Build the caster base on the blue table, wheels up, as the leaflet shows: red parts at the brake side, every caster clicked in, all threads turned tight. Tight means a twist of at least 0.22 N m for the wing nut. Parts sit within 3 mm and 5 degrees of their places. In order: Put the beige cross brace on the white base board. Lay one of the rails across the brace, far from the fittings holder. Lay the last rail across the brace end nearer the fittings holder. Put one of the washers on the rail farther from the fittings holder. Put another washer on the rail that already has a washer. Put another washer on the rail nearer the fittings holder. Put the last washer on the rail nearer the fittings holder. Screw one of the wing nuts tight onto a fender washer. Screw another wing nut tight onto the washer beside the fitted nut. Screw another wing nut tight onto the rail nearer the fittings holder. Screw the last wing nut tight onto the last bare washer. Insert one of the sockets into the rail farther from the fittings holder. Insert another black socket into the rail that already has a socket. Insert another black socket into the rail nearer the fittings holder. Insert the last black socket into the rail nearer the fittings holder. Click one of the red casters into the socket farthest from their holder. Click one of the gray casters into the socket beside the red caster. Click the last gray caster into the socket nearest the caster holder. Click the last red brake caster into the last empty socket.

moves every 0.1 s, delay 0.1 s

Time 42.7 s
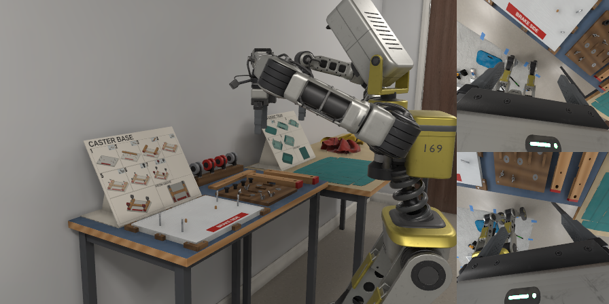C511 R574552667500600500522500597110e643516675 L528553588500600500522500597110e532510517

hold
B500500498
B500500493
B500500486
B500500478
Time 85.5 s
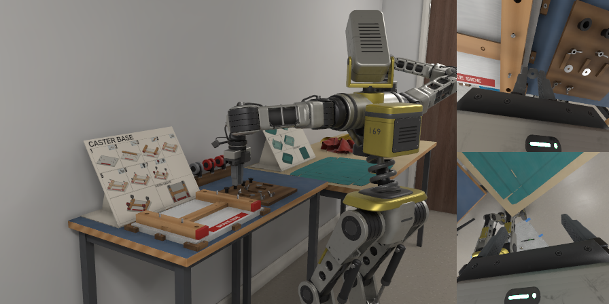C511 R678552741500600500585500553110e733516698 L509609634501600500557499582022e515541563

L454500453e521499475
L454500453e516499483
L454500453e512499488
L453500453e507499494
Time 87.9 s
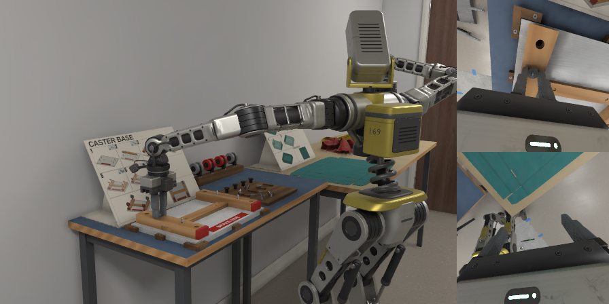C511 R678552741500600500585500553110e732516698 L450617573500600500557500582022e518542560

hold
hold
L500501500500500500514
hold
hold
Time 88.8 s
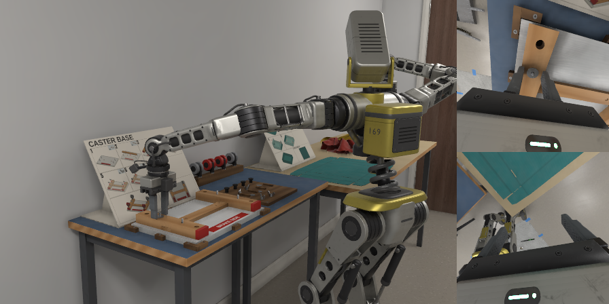C511 R678552741500600500585500553110e732516698 L450616573500600500557500582036e518542560

L508479510501498500500
L517484519500495500500
L526493529500491500500e512500485
L534499539500488500500e513501487
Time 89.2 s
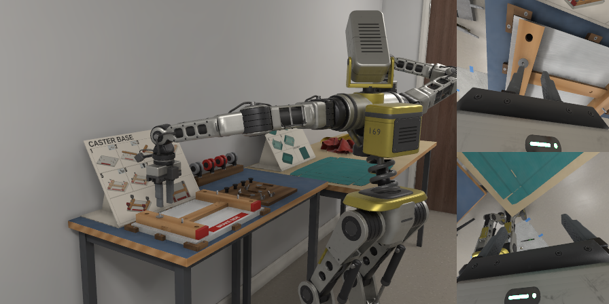C511 R678552741500600500585500553110e732516698 L455609579500600500553500585036e521541556

L539500545500487500500
L542500547500487500500
L542500547500486499500
L542501547501486499500
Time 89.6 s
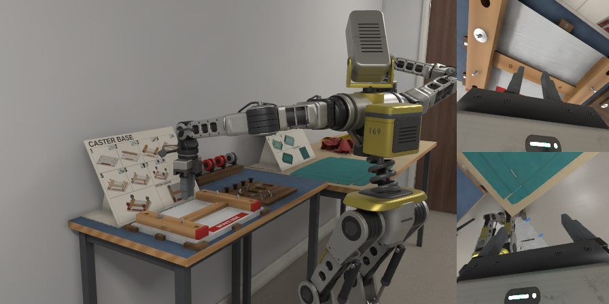C511 R678552741500600500585500553110e732516698 L472609598499600500536501593036e525540551

L542501548501486499500
L542500548500486499500e487504511
L542500548500486499500e484505516
L542501548501486500500e481504521
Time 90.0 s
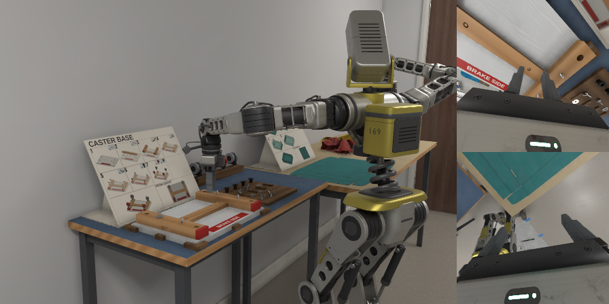C511 R678552741500600500585500553110e732516698 L491609619499600500515501599036e522540554

L542501548501486500500
L542503547500486499500
L542507547500485499500
L540511546501486500500
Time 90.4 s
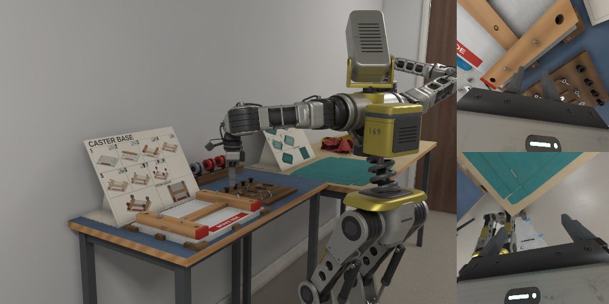C511 R678552741500600500585500553110e732516698 L509610639499600499495501600036e513542566

L538515544501487500500
L533515536500489499500
L524513526500492499500
L513508515501495500500e495501520
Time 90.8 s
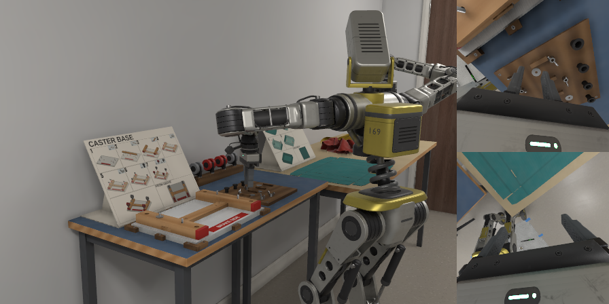C511 R678553741500600500585500553110e732516698 L524616656500600499477501597036e504546587

L505503506e498497507
L501500502e500500502
hold
hold
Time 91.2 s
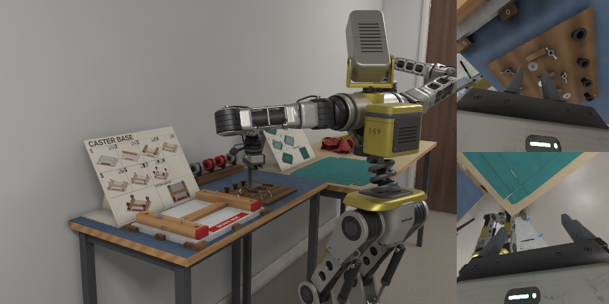C511 R678552741500600500585500553110e732516698 L527617659500600500474500597036e503546592

L500506500
L500512500
L500517500
L500518500
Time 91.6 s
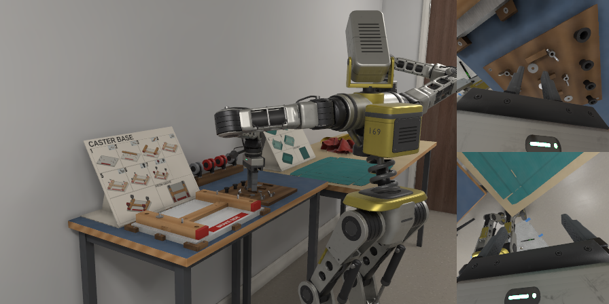C511 R678552741500600500585500553110e732516698 L527621659500600500474500597036e503547593

L501515501
L501510501
L500505500
hold
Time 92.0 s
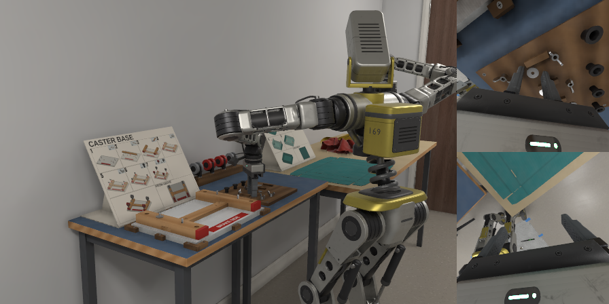C511 R678552741500600500585500553110e732516698 L527626659500600500475500597036e503549595

hold
L500502500500500500464
hold
hold
hold
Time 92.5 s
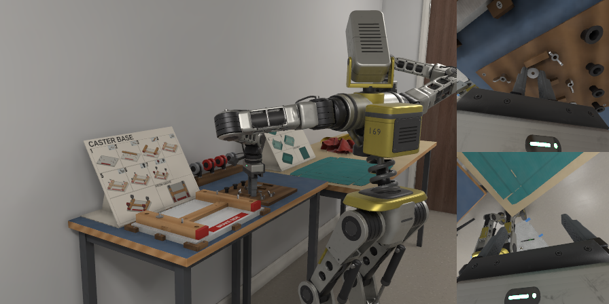C511 R678552741500600500585500553110e732516698 L527626659500600500475500597023e503550595

L500501499
L500495499
L499487498
L496471495
L492460488
L484465473
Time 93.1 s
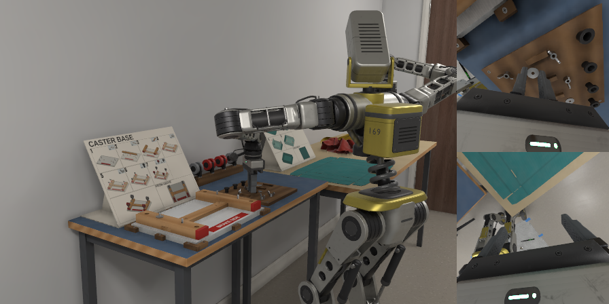C511 R678552741500600500585500553110e732516698 L526620658500600500475500597023e503548592

L477478459
L471490450
L468497446
L468500445
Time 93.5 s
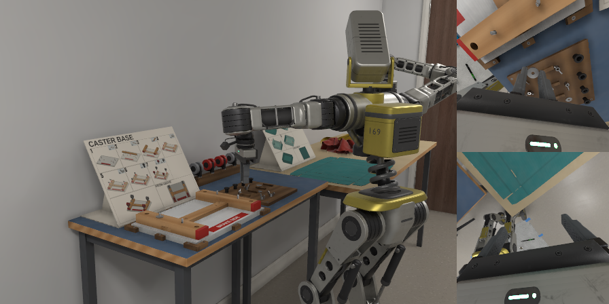C511 R678552741500600500585500553110e732516698 L517609643500600501475499597023e510543571

L468500445e534496456
L467500445e535497463
L467500445e532497471
L468500445499500500500e528497477
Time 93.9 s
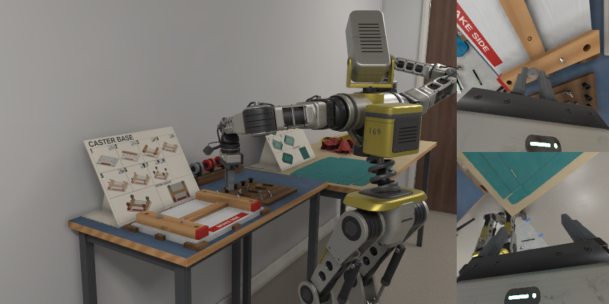C511 R678552741500600500585500553110e732516698 L503609619500600501475499597023e525540551

L468500445e524499482
L467500445
L468501445
L467500445
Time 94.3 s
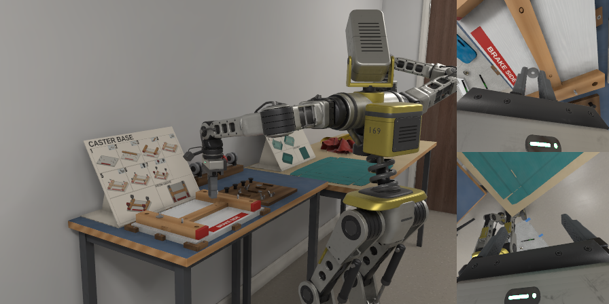C511 R678552741500600500585500553110e733516698 L488609595500600500474500597023e536539543

L467500445e505503497
L469500447
L471500451
L477499463
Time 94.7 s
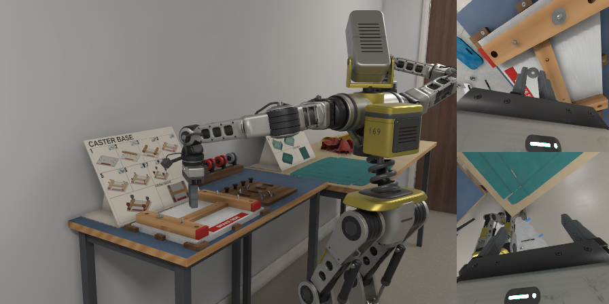C511 R678553741500600500585500553110e732516698 L474609571500600500474500597023e538540542

L485500476
L493500489
L497500497
hold
